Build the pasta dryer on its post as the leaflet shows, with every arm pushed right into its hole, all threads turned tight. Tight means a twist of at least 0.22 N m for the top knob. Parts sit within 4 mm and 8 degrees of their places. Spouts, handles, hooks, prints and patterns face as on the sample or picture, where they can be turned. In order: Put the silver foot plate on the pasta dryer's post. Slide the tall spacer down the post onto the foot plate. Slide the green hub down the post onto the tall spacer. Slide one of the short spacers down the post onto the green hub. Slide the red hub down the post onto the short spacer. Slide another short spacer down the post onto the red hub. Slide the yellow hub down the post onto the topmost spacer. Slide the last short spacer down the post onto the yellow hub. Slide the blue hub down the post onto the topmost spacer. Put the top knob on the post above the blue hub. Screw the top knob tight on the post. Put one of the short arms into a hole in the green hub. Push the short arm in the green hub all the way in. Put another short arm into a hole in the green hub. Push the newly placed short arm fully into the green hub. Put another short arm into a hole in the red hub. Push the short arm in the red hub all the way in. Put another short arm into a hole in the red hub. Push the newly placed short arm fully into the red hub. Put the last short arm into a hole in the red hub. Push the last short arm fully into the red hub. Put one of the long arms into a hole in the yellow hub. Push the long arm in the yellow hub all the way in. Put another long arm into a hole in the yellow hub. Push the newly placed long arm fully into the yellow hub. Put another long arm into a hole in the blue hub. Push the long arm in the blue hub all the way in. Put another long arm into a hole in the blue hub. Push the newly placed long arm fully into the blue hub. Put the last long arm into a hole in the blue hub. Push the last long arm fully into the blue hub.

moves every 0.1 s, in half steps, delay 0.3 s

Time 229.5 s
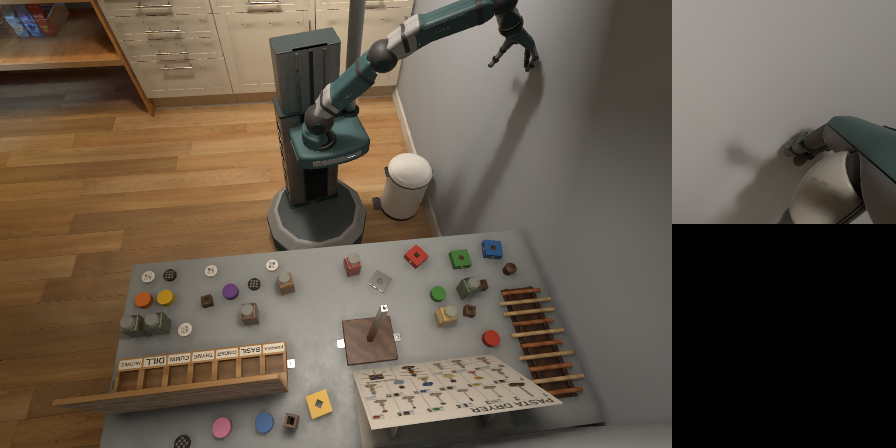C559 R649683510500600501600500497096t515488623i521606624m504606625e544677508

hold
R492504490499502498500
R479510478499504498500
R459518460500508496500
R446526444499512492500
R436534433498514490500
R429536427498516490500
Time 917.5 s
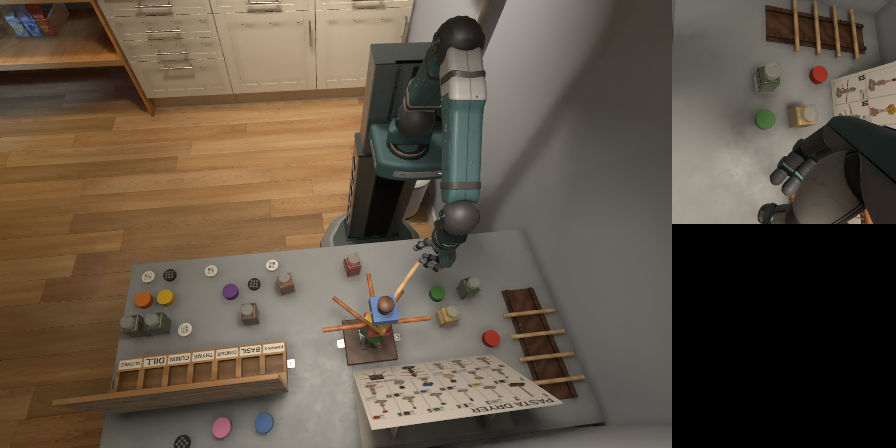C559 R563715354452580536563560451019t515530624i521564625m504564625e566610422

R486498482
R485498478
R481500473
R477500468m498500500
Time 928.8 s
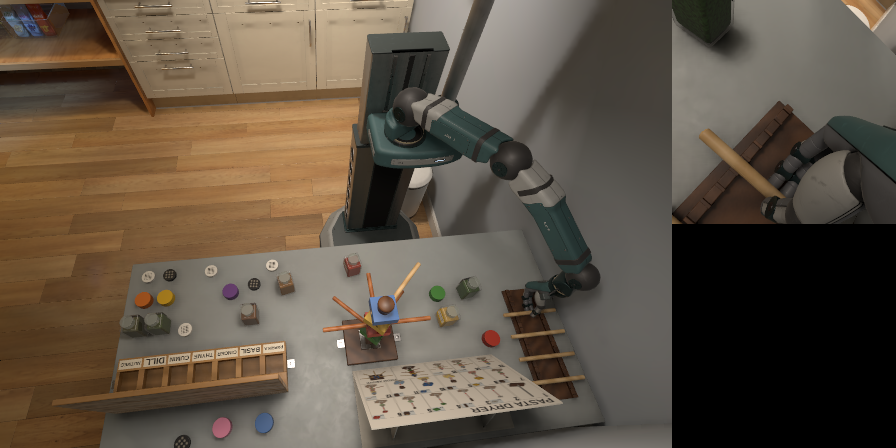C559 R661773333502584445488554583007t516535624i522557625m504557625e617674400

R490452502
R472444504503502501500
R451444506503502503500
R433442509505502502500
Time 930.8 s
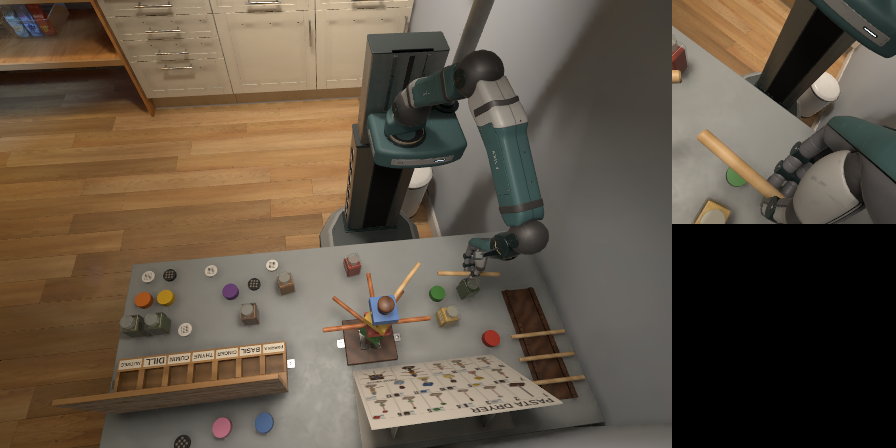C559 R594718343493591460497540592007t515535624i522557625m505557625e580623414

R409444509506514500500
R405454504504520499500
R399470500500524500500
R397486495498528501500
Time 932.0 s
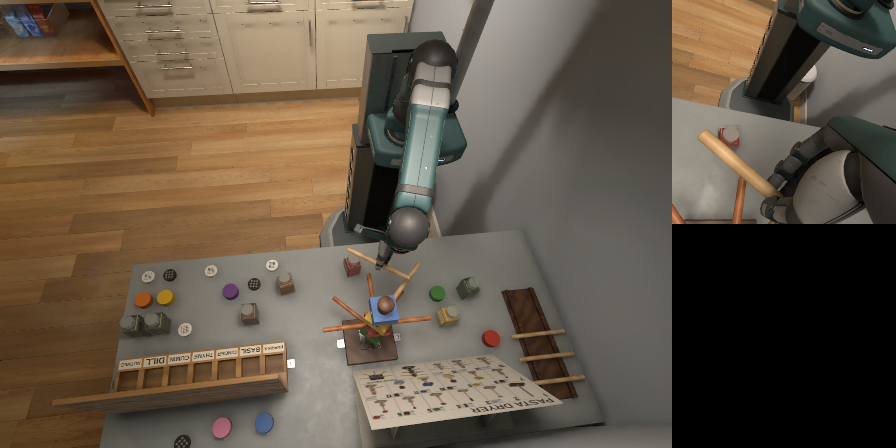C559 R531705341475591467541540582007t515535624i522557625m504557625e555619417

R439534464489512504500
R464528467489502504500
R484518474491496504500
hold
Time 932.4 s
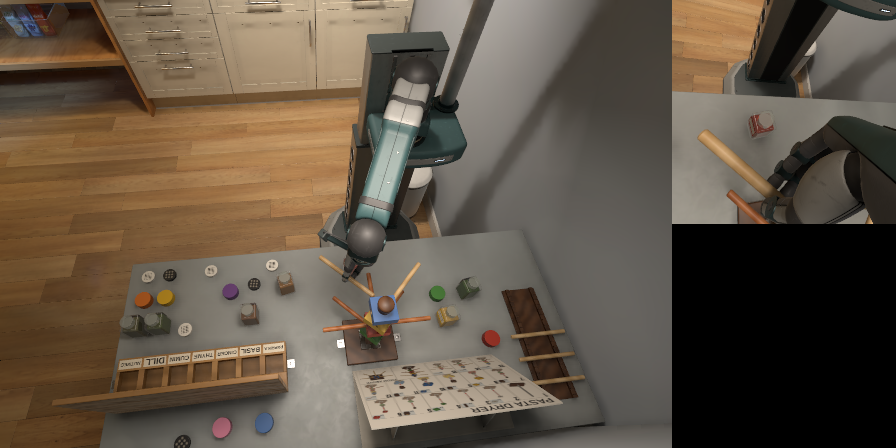C559 R512713335467588466553547570007t515535624i522557625m504557625e546625411

hold
hold
hold
Rt503516494
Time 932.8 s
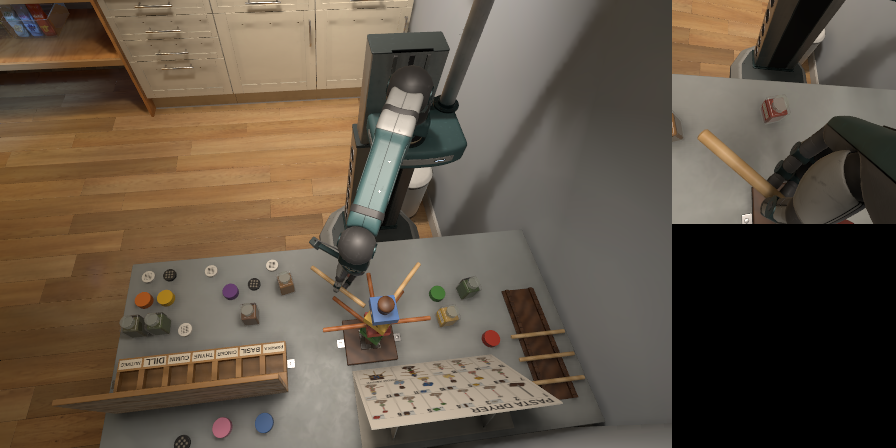C559 R509716331466586461551552569007t515535624i522557625m504557625e544629409

R505500496
R513500489502500499500
R518500485
R520502484
R513500491
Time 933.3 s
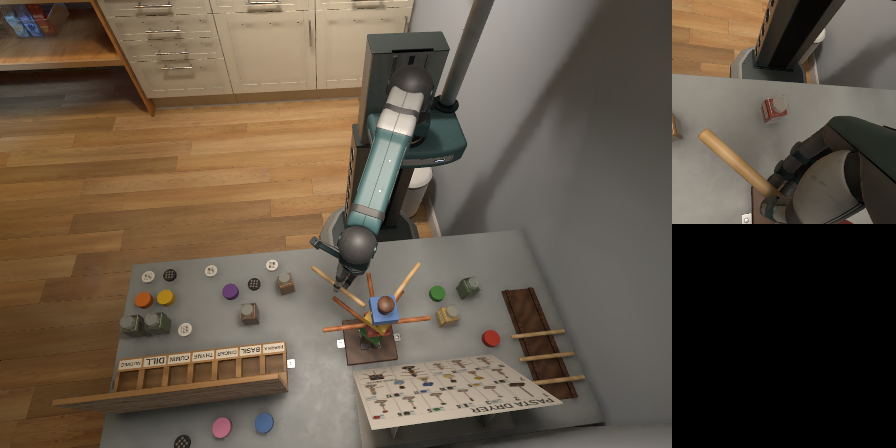C559 R509716331466586461551552569007t516535624i522557625m504557624e544629409

R507500495
hold
hold
R505498496t500515495
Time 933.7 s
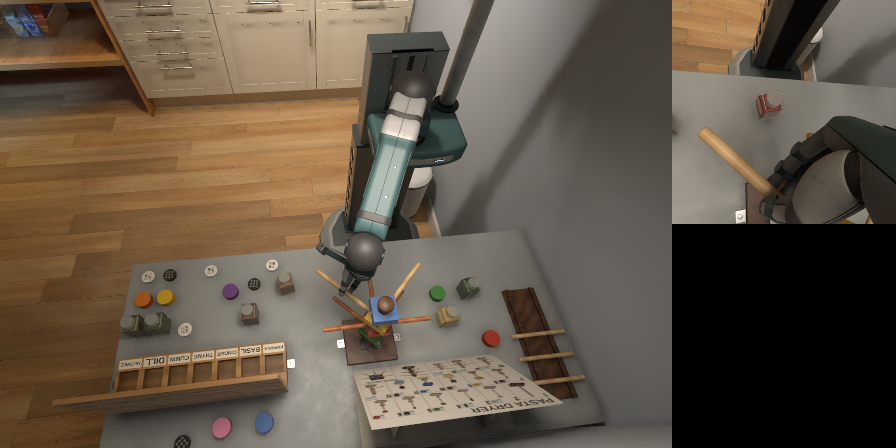C559 R513716328466586462551551569006t518536624i522557625m504557624e545630407

R507498495498500501500
R507500495
hold
Rt497515495
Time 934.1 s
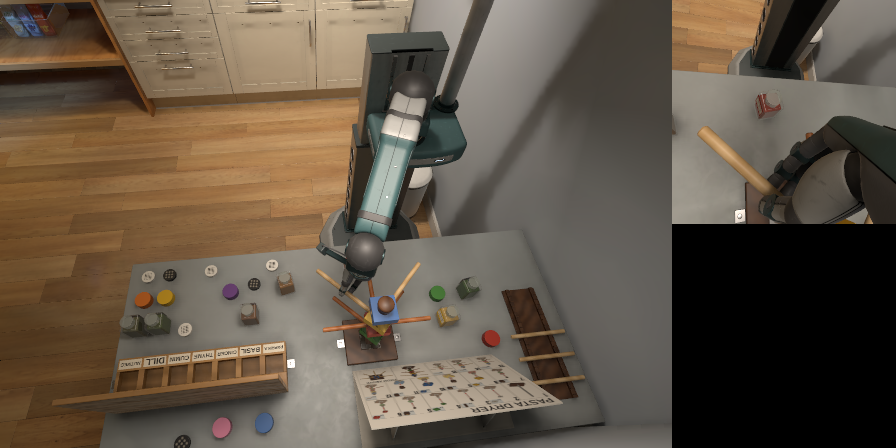C559 R513716328466586462551551569006t518536624i522557625m504557624e545630406

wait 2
R496498501500500500500
R490500506500502500500
R485500510500504500500
R482500514500504500500
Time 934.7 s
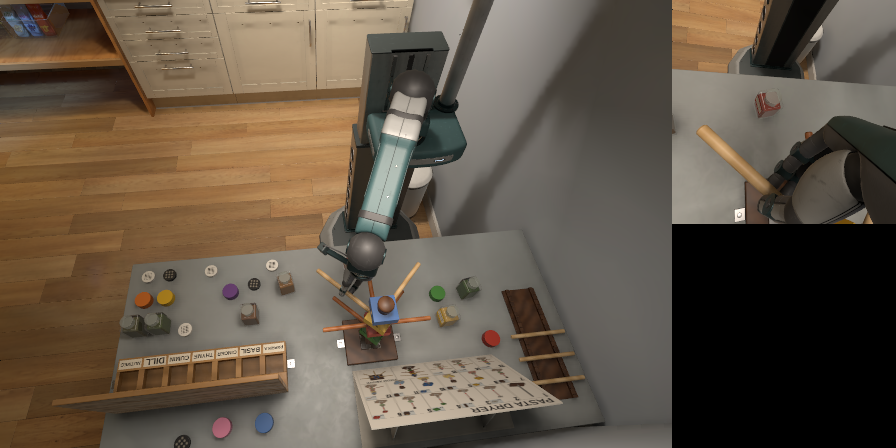C559 R513716328466586462551551569006t519536624i522557625m504557624e546630407

R487498509
Rt497515494
hold
hold
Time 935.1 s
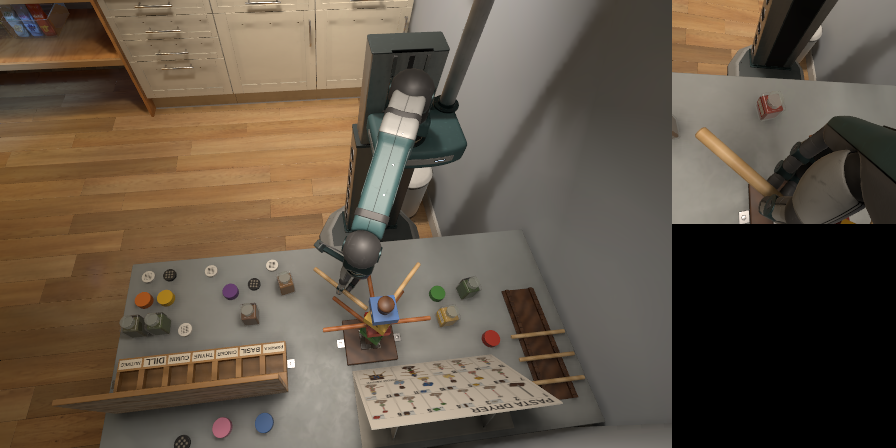C559 R511716330465586462553551568007t517535624i522557625m504557624e544629408

R508502499491498504500
R514504497481494507500
R519502493485494506500
R515502490
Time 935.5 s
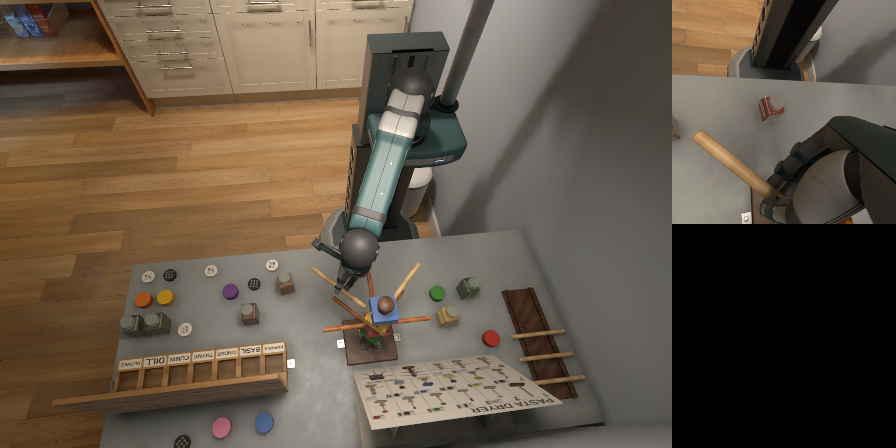C559 R510716330465586462553551568007t516535624i522556625m504557624e544629408

R509502490
R503502497500500500500
hold
R504498499
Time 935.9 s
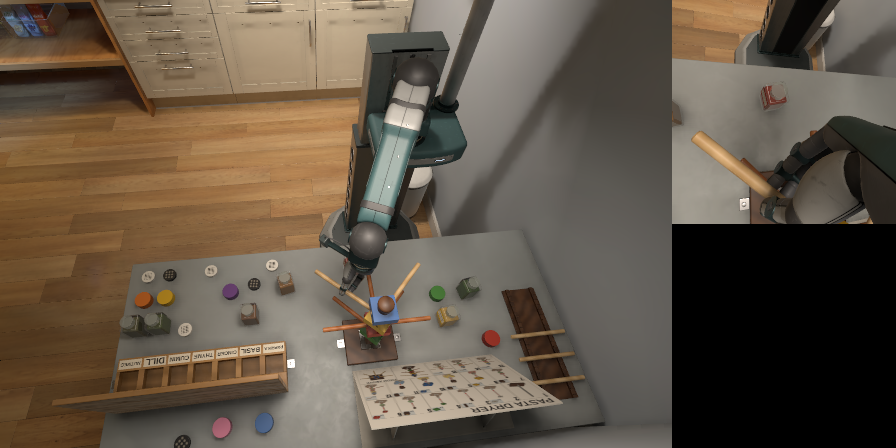C559 R513716329464581454549559564007t516535624i522556625m504557624e547626411

R501498497
R496500501500502500500
R490500508500504500500
R487500511500504500500
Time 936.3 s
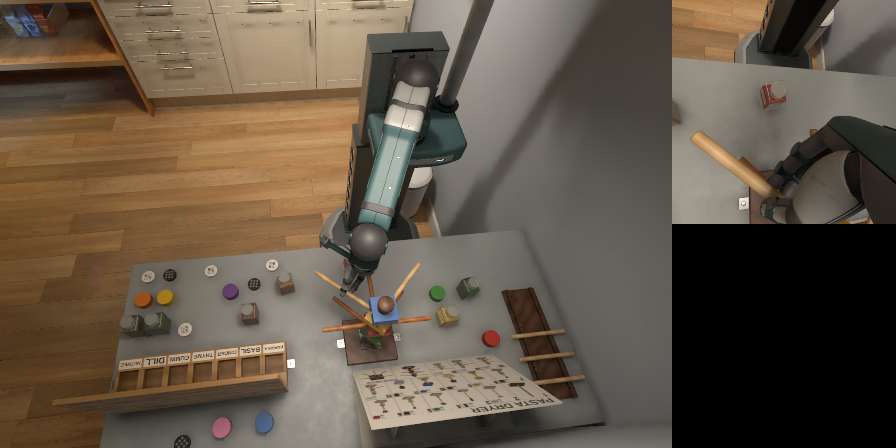C559 R513717328464581454549559564007t516535624i522556625m504557624e547626411

R485498510
R490498506500502500500
hold
hold
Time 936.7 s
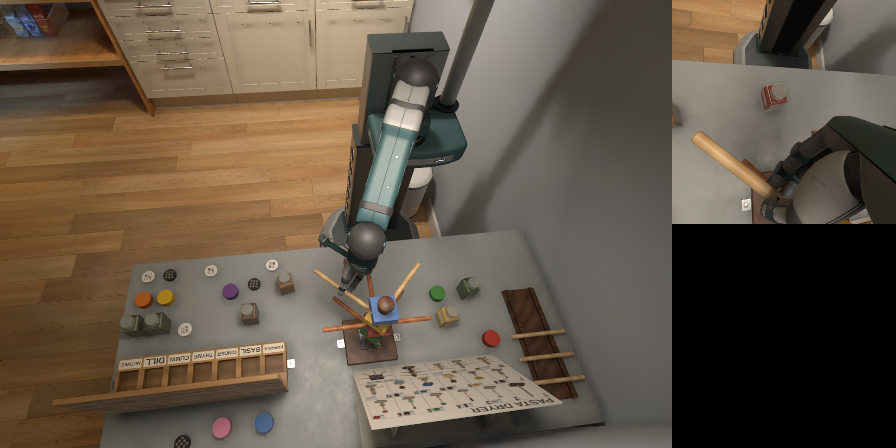C559 R512717329463581455551559563007t515535624i522556625m504558625e546626411

hold
R507500497494502502500
R512500493489504504500
R518500491491502504500
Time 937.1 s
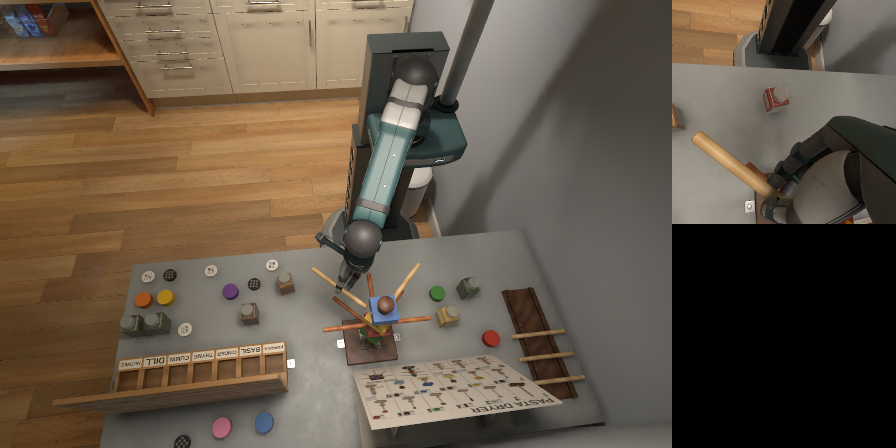C559 R510716330462581455551559563007t515535624i522556625m504558625e546625412

R515498490
R510500492
hold
hold
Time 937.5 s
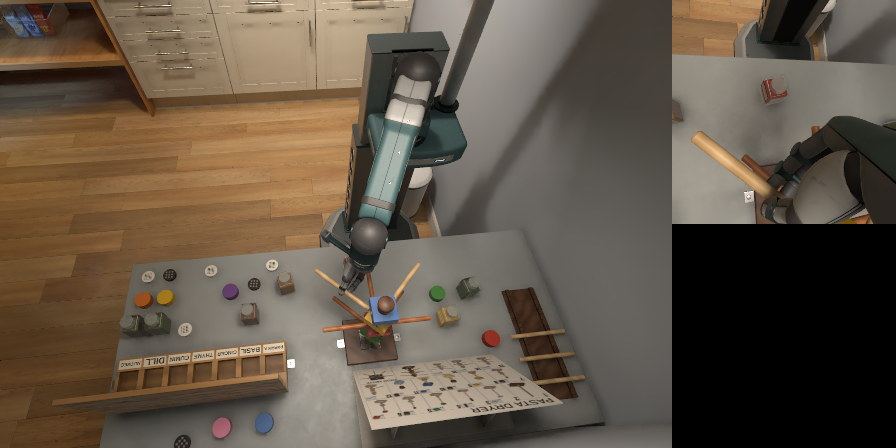C559 R513716329460578451551563559007t515535624i522556625m504558625e547624413

R506500498
R507500495
hold
hold
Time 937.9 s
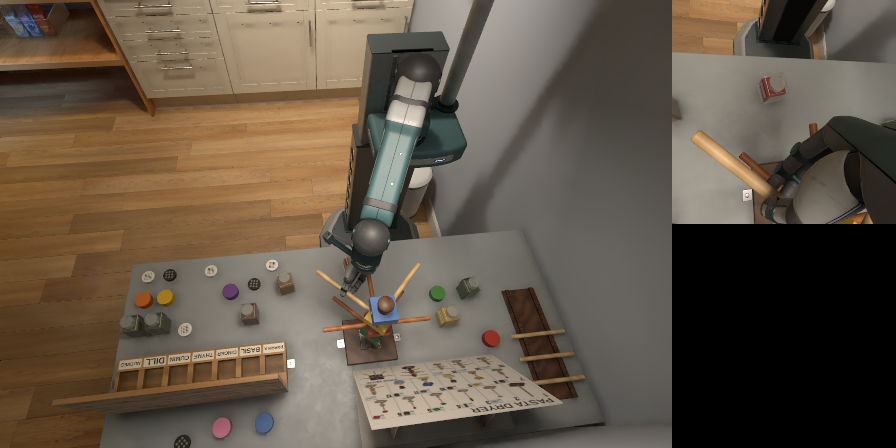C559 R513716328460578451551563559007t515535624i522556625m504558625e548624413

hold
R502500499500502500500t500508498i499495499m500497499
R500500500t500499500i500499500m500499500
Rt500498500i500502500m500502500
Rt500496500i500504500m500504500
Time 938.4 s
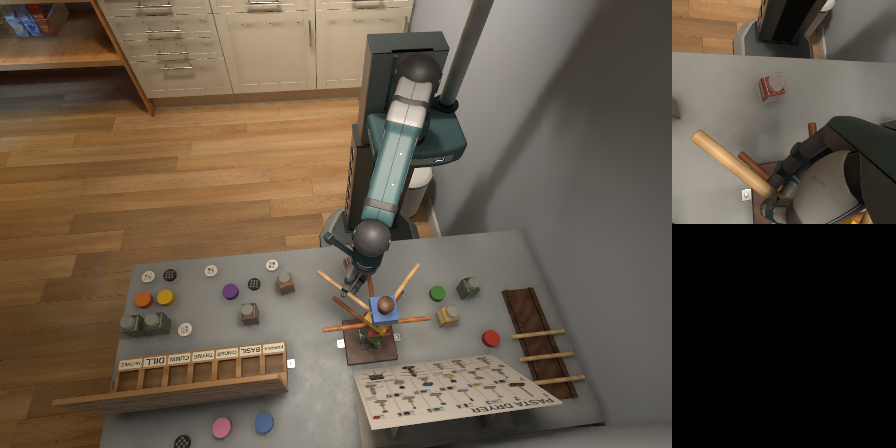C559 R514716328460578451551563559007t515535624i522556625m504558625e548624412

Ri500504500m500504500
Rm500503500
Ri500503500m500502500
Ri500503500m500502500
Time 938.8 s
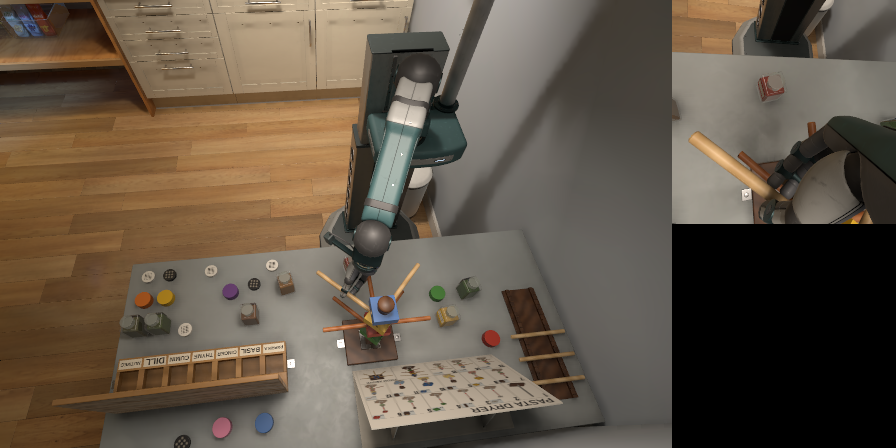C559 R514716328460578451551563558013t515532624i522559625m504560625e548624412

R496500501498500501500t500499500
R488500509493500503500
R478500521487500505500
R465502533479500508500
R456502541473500513500
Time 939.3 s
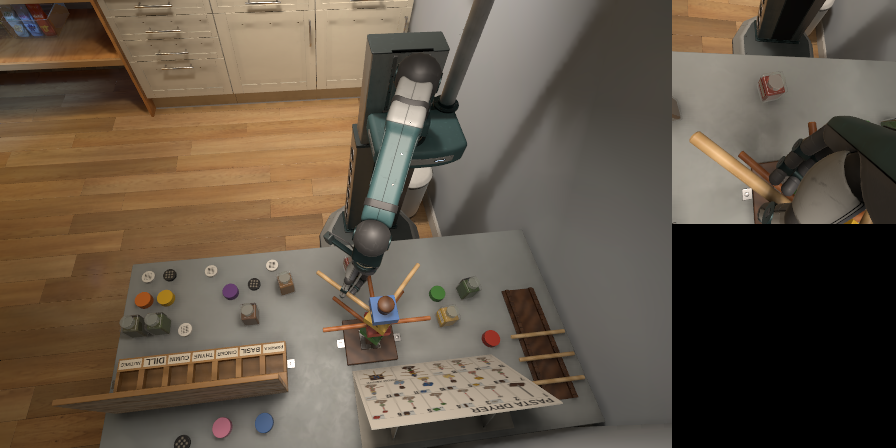C559 R513716328460577451551564558018t515530624i522563625m504564625e548624413

R449502545467502515500
R446502549468502517500
R444504549469502519500
R445504547469502520500
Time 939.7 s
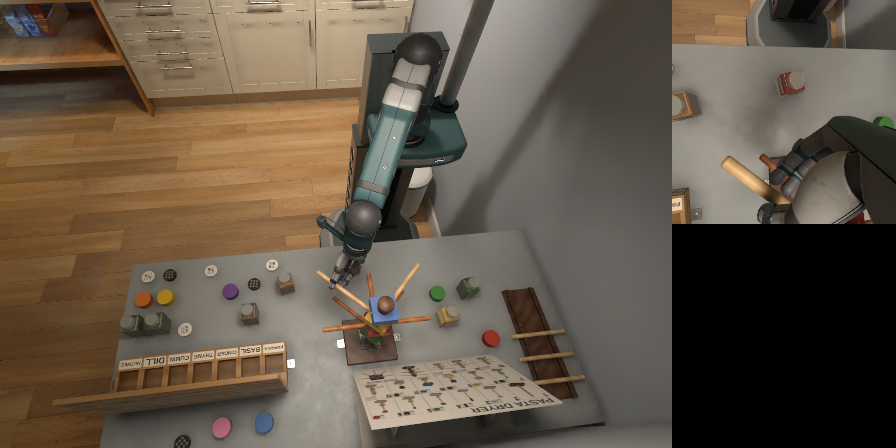C559 R506716334455565439547575546019t515530624i522564625m504564625e547619421

R451504540473502519500
R459500533480502516500
R468488512489502511500
R479476495495502504500
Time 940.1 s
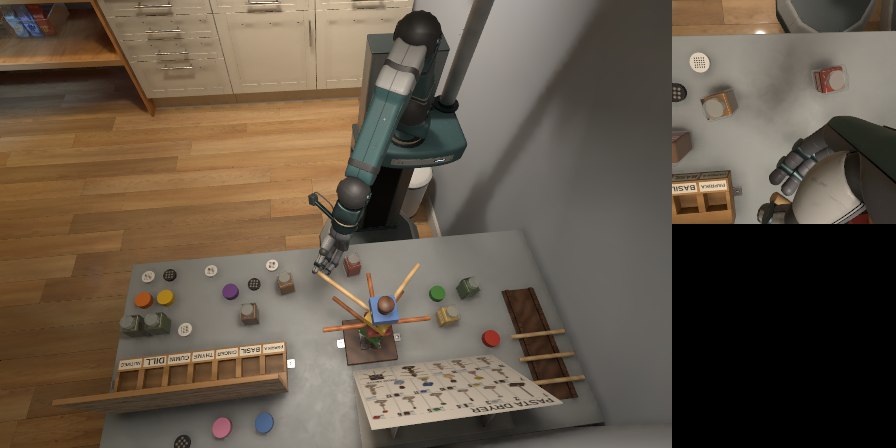C559 R495716343446543428536589527019t515529624i522564625m504564625e547613431

R491478487502502499500
R501486485507500495500
R509494484510500492500
R513498484512500491500
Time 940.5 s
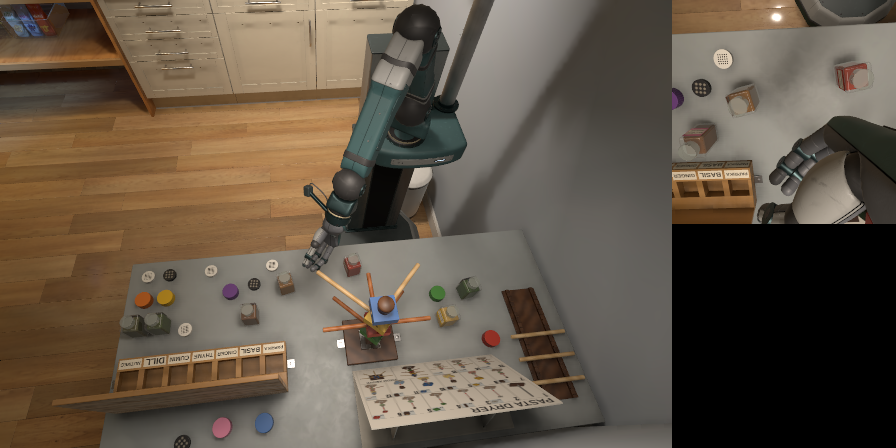C559 R489713345443535426531593520019t515529624i522564625m504564625e547612435

R514502486512500491500
R518502485510500492500
R521502481508500493500m499501501
R522500479508500493500m499502501
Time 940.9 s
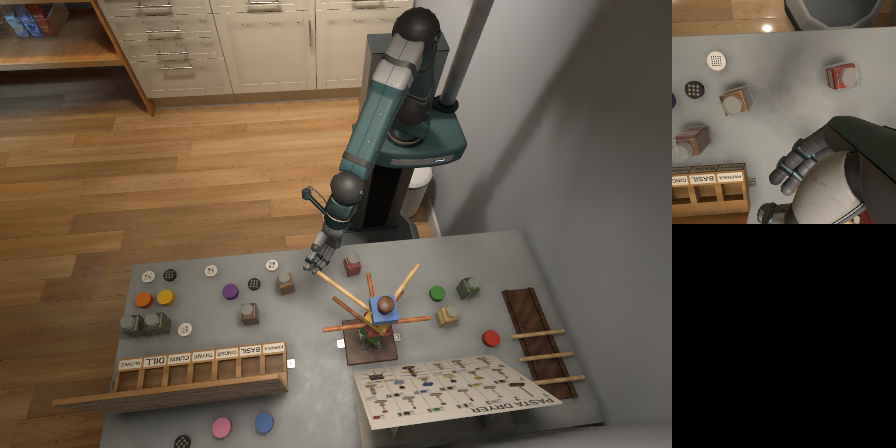C559 R490712342445543428535590526019t515529624i522564625m505563625e547612433

R526500477508500493500
R527500477506500493500m498502501
R527498477505500496500m498503501
R532498473505500496500m497503501
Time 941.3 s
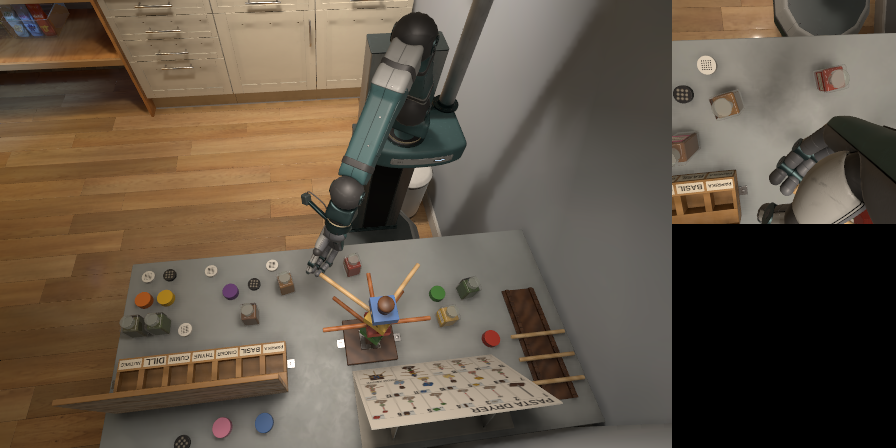C559 R492713340447550431540586532019t515529624i522564625m506563625e546614430

R532500473503500497500
Rm495502500
R532500477m494501500
hold
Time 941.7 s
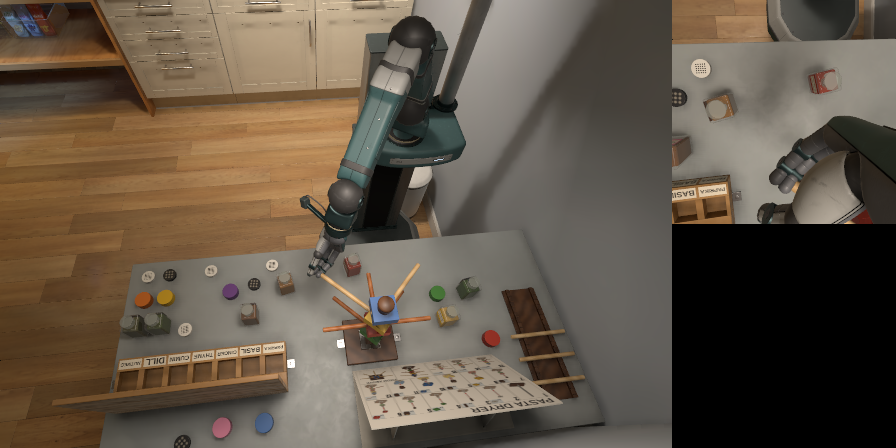C559 R493713339449555434542583536019t515529624i522564625m508564626e546615428

R534500476m493501500
R537500473499502498500
R538498470502504495500m493500500
R540498470m493500500
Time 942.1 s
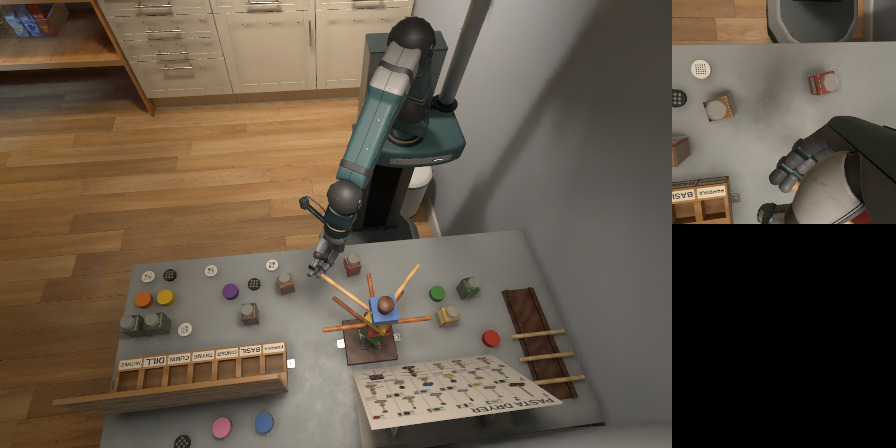C559 R493713339450556434542583537020t515529624i522564625m508565625e546615428

Rm492500500
hold
Rm492501500
hold
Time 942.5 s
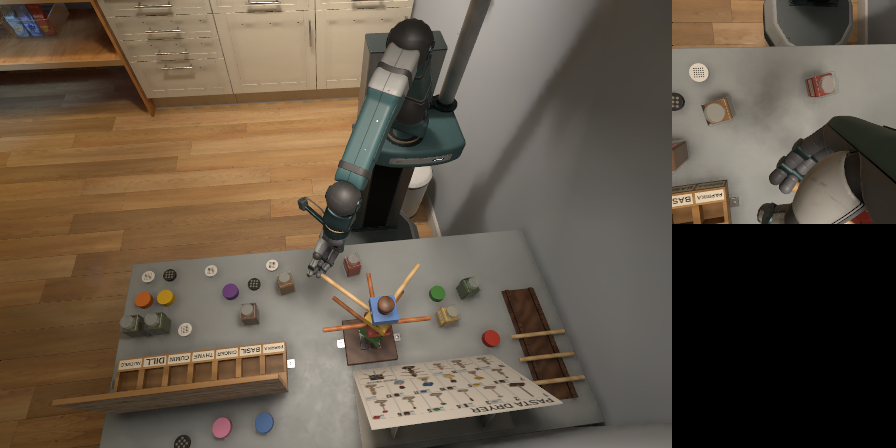C559 R493713339450558436544581539019t515529624i522564625m507564625e545615427

R536500477494504500500m492502500
R531502486491504504500m492503501
R525504493491504504500m492503501
R518504497491504504500m493505501
R515504499491504504500m493507502
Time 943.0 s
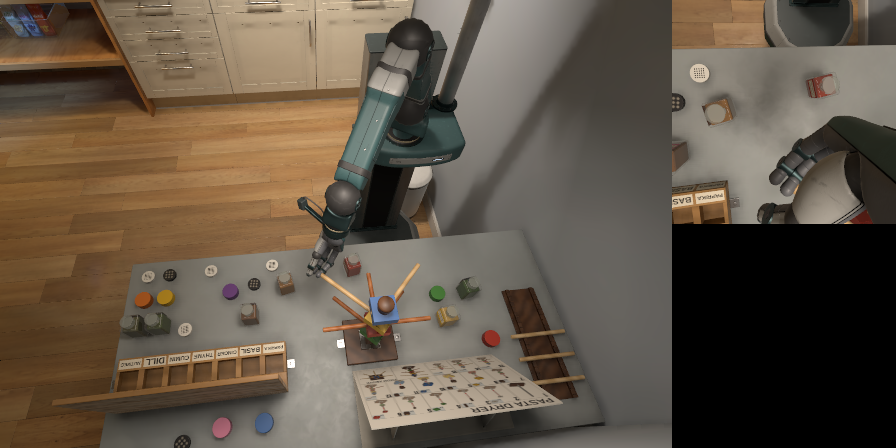C559 R493713340450558436544581539018t515529624i522564625m505562625e545615427

R513504499493502503500m494508502
R508502499494502502500m495510503
R506500498494502502500m496510503
R501498504493502503500m497510503
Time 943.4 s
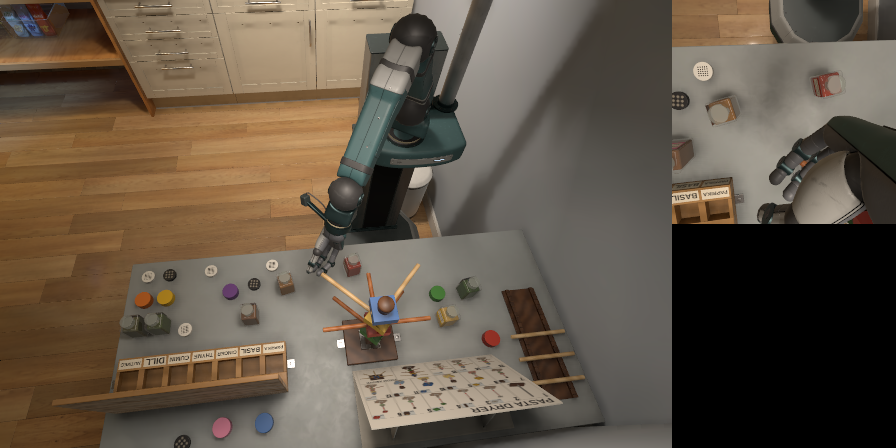C559 R492714342448553433541584535017t515529624i522564625m501559623e546614430

R499496513491502505500m498508502
R506484526491502505500m500506502
R516474535495500504500m501502501
R519470538496500501500m505496499
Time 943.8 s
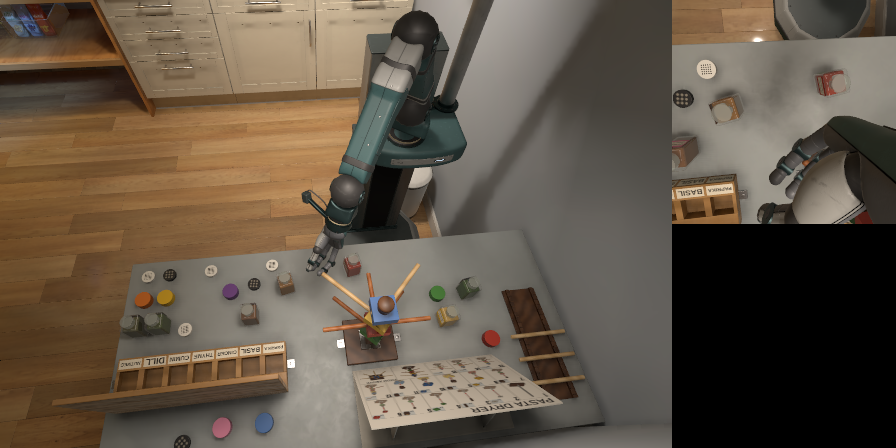C559 R492714343446548431539587531020t515529624i522564625m498566626e546613432

R517474532498500501500m505494498
R509486518m504494498
Rm502497499
hold
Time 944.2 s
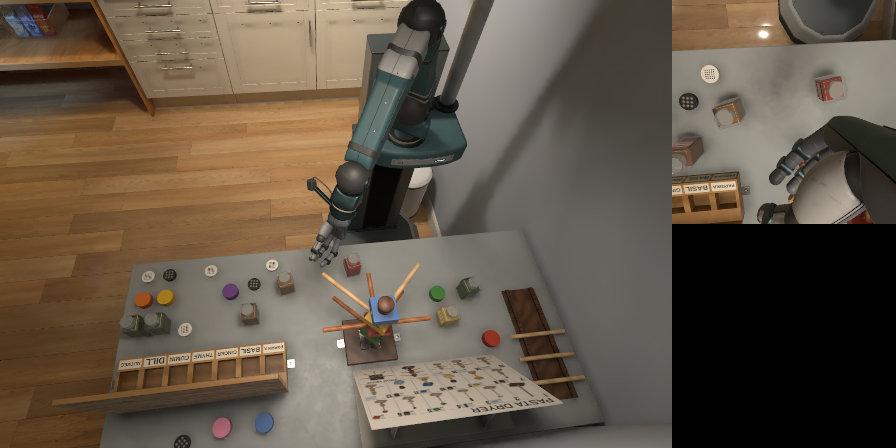C559 R494709349445544429536589527022t515529624i522564625m499570627e550609439

R501500497
R506500500500498500500
R520506503502496499500t500504499i499497499m500498499
R540516504505496496500t500499500i499500500m501500500
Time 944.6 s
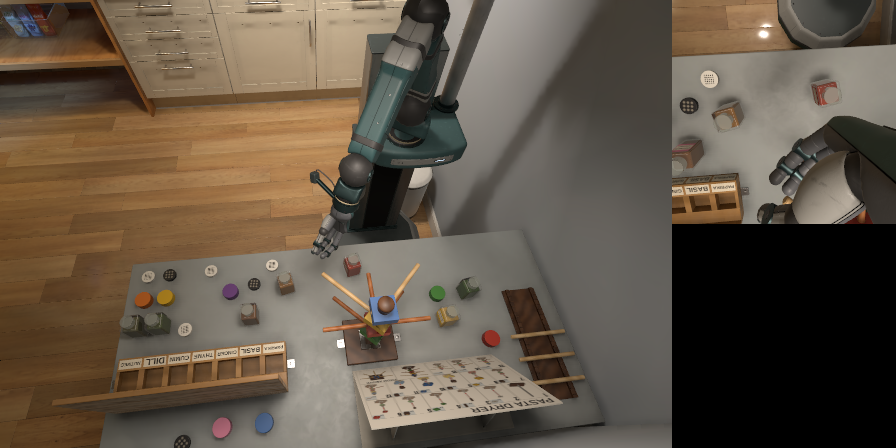C559 R495708351445543429536589526020t515529624i522564625m504565625e552608442

R564524505510494492500t500505499i499497499m500498500
R584532506513490491500t501510497i500494498m500497499
R597536508515486490500t501514496i500491497m500495498
R604540509517486489500t500496501i500504501m500501500
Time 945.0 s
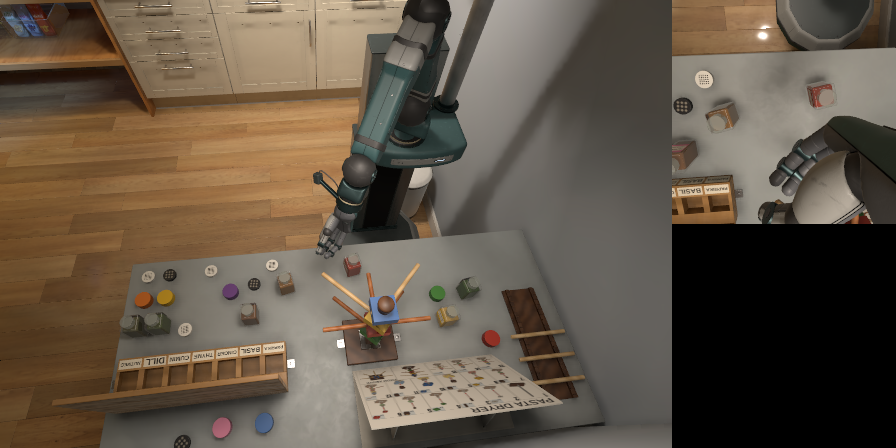C559 R499709352446545429537589528017t515531624i521562625m504564625e553608442

R606540508518484491500i500506502
R606542508518484491500t499490503
R608542508519484493500m500501501
R608542508519482495500
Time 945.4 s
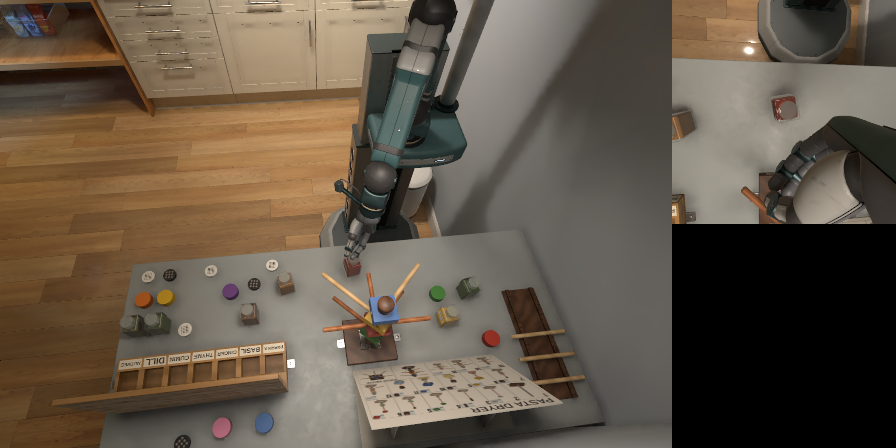C559 R518717354456556430540582540003t516540621i521556623m504561624e556608441

R609542505519480495500
R609542505520480497500
R610540501521482498500
R610540496521482498500
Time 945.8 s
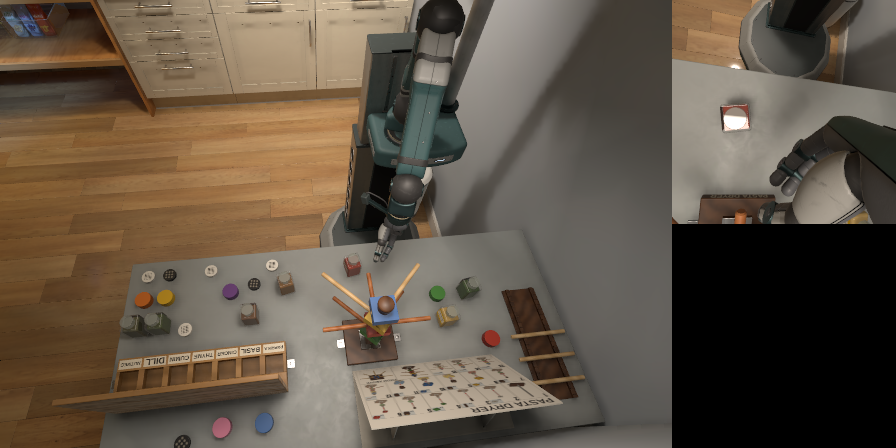C559 R539726356467567433538574555018t515530624i521563625m504564625e560609437

R609540488522480500500
R605538479520480501500
R598534471519484504500
R588530466517486504500
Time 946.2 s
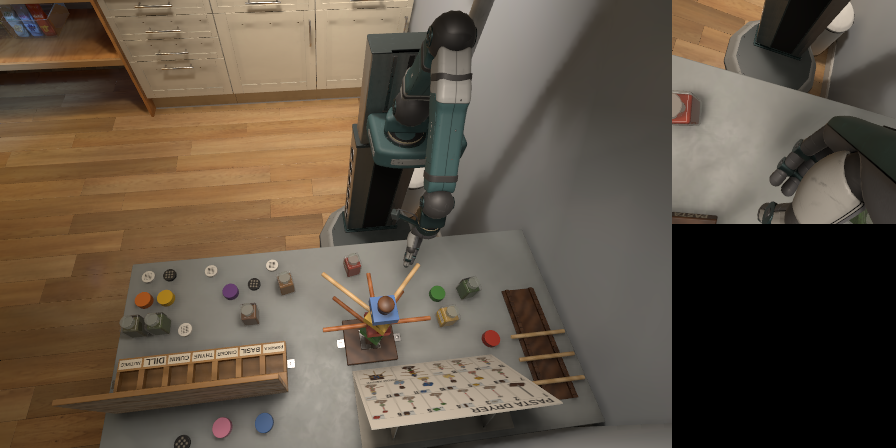C559 R561734357476577440532564570018t515530624i521563625m504564625e566612428

R566522472512490504500
R543516479507494502500
R522508490503496501500
R507502495
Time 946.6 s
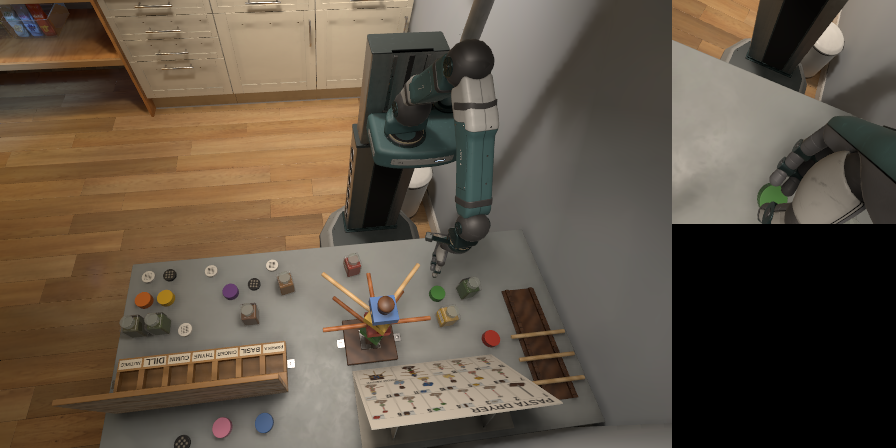C559 R582742352481584449522554581018t515530624i521563625m504564625e575620416

hold
R497498499500500500500
hold
hold
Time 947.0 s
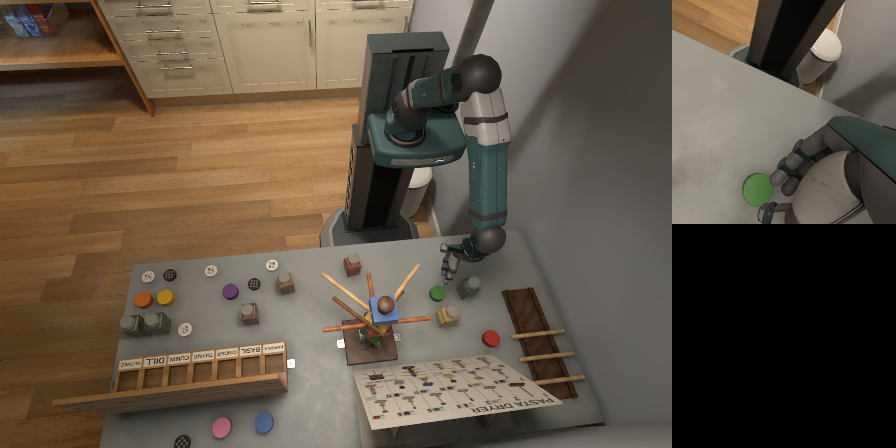C559 R588744349482586451518551584018t515530624i521563625m504564625e579624412

B501500500
B509500500
B523500500
B533500500
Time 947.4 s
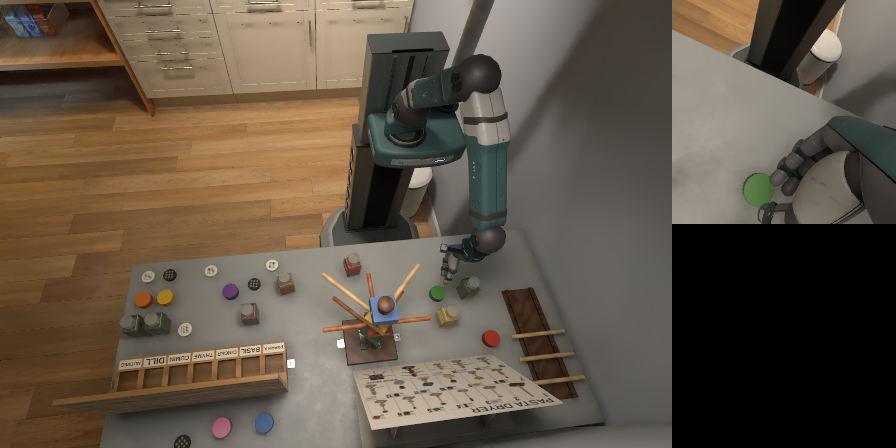C559 R588744349482586452518551584018t515530624i521563625m504564625e579624412

B532500499
B518500499
hold
hold
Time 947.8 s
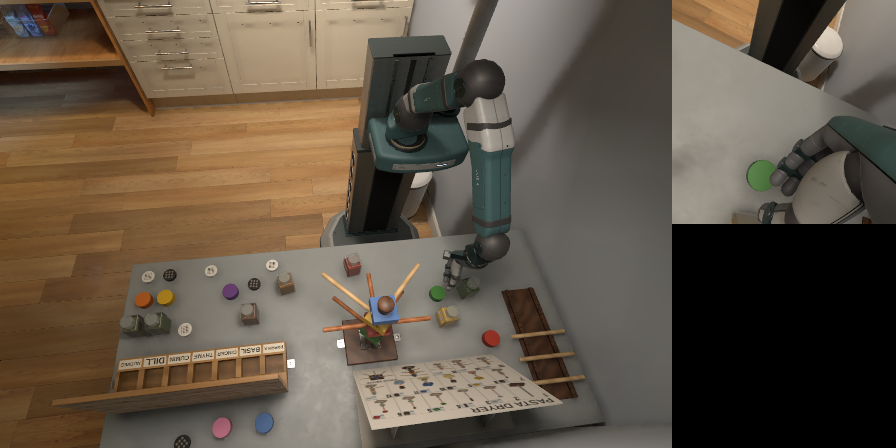C559 R589744342482586451518552584018t515530624i521563625m504564625e580624405

hold
hold
hold
hold
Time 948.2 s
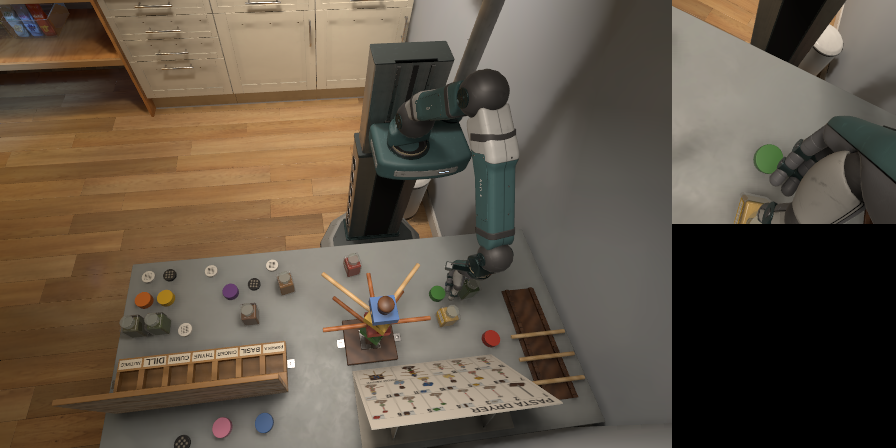C559 R589743337482586451518551584018t515530624i521563625m504564625e580624400

hold
hold
R519500493500496500500
R539498485500492500500
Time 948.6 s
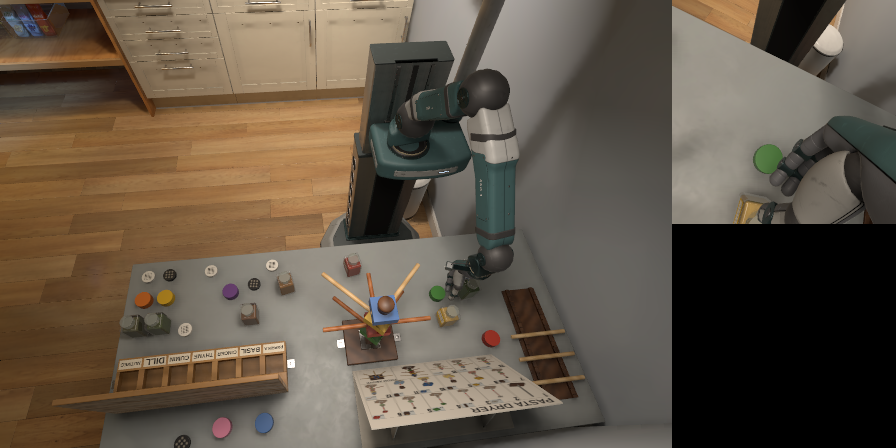C559 R589744337482586451518551584018t515530624i521563625m504564625e580624400

R565500475500488500500
R584506472500484500500
R595518474500480500500
R601526478500480500500
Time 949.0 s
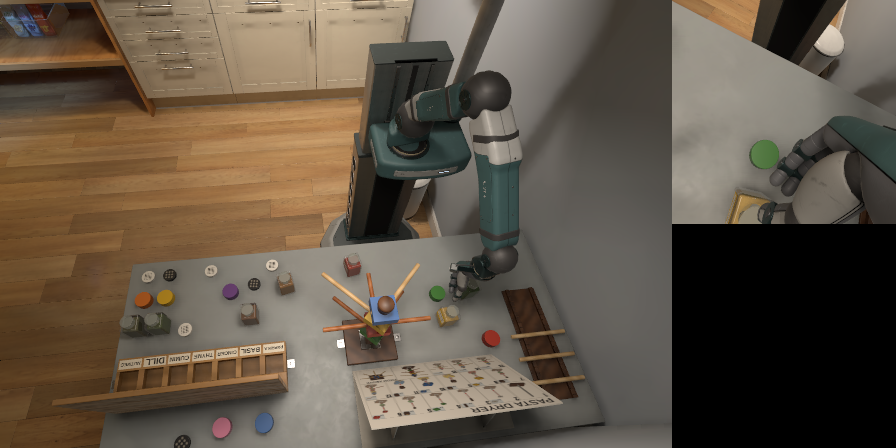C559 R593743336484586451516551584018t515530624i521563625m504564625e582625399

R603534484500480500500
R602538486500482500500
R601542489497482499500
R599542490497482499500
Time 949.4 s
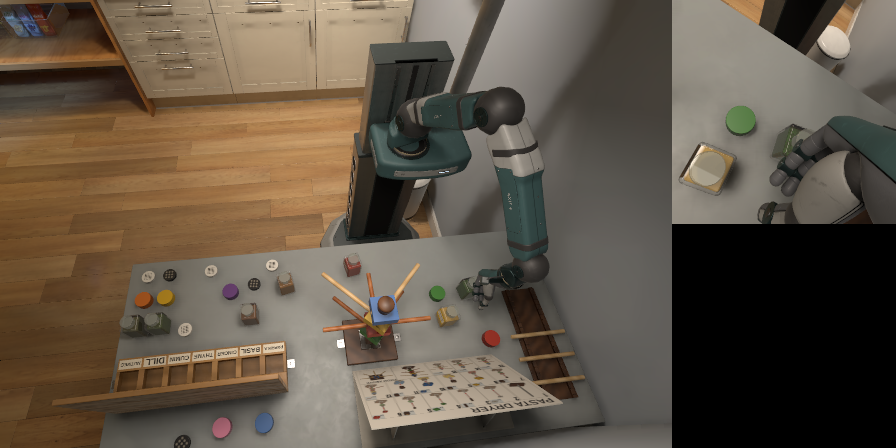C559 R612747331490586450505551586018t515530624i521563625m504564625e592632395

R599542490499482498500
R601542489500484500500
R594540489500486500500
R584536491499488498500
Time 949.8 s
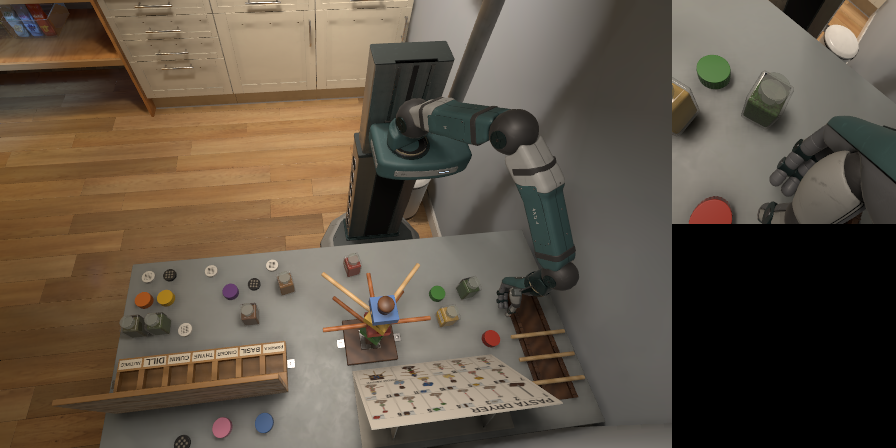C559 R634755328496586449494551586018t515530624i521563625m504564625e603643392

R564526493499490498500
R545518495499492498500
R523510498
hold
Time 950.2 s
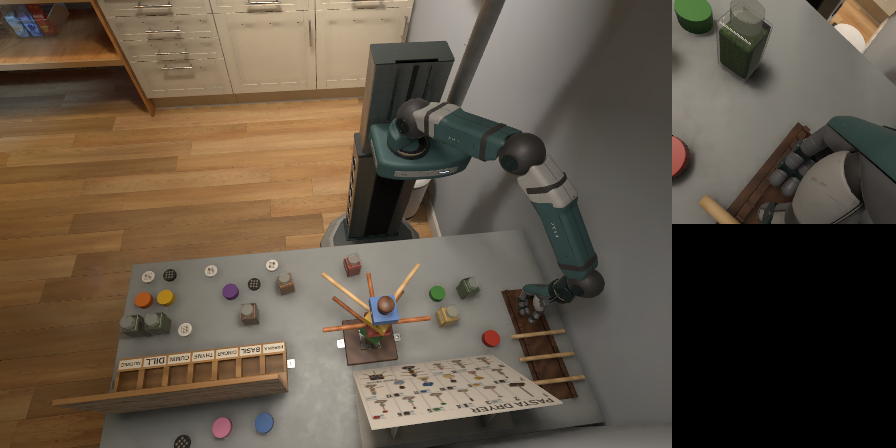C559 R654763326501586449485551585018t515530624i521563625m504564625e614659390

hold
hold
hold
hold
